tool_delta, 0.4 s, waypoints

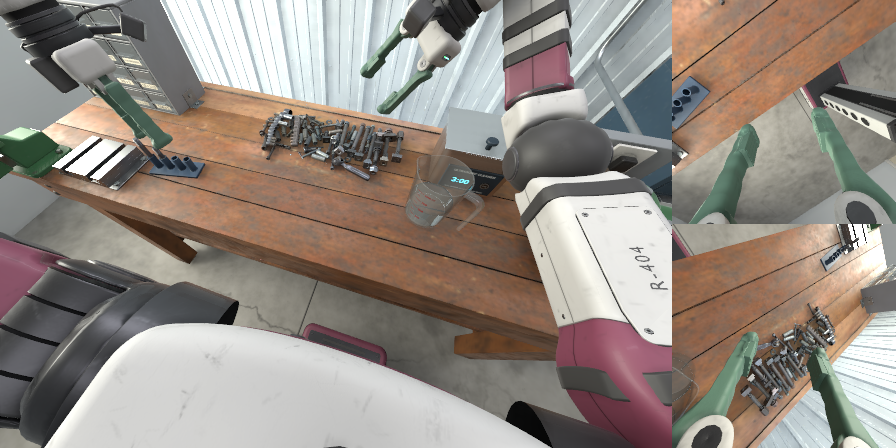R 76 217 409, -58 80 12, -39 -40 83, 59. L -315 245 325, 19 98 -8, 80 -20 -57, 63. Camera 505, 0 86 51, 100 0 0

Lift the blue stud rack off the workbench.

R484476481483526542501 L488378576500526482500
